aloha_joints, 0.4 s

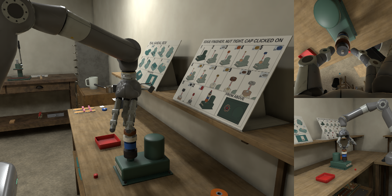R joints -27 20 -11 92 -19 81 118, 580 172 237, 0 1 -100, -59 -81 0, 46, tips 0 -36 176, 30 125 157, 0 34 178, -30 124 157. Torso joints 705. Camera 264 -660 543, 42 88 -23, 90 -43 0
[-0.472, 0.349, -0.196, 1.607, -0.325, 1.410, 2.062, 0.31, 0.000, -0.036, 0.176, 0.030, 0.125, 0.157, 0.000, 0.034, 0.178, -0.030, 0.124, 0.157, 0.705]

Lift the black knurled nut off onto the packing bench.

[-0.529, 0.354, -0.263, 1.607, -0.308, 1.414, 2.653, 0.11, 0.000, -0.026, 0.175, 0.030, 0.125, 0.157, 0.000, 0.023, 0.177, -0.030, 0.124, 0.158, 0.706]
